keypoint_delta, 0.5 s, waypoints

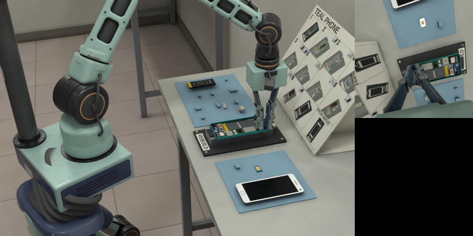R 205 804 1206, 1 100 1, -98 1 -21, 11. Base. Camera 862, -3 54 84, 100 5 0

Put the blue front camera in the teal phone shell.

R500500500506500502494500499 B500500500
